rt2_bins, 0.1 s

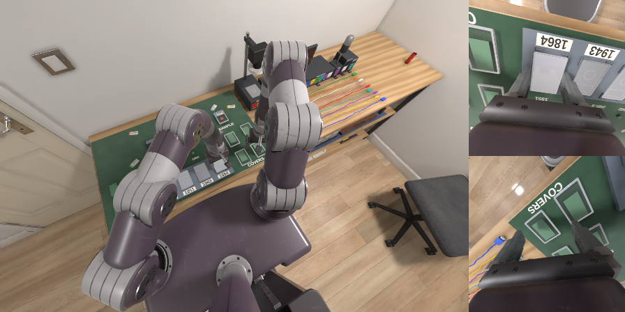R 332 -331 881, 0 0 -100, 46 89 0, 94. L 357 -131 847, 0 0 -100, 0 100 0, 58. Base. Head -27 63. Camera -2 -31 1647, 40 -21 -89, -46 -89 0

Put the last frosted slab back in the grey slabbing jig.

0 128 128 128 128 128 128 0 128 128 128 128 128 128 104 128 128 128 128 128
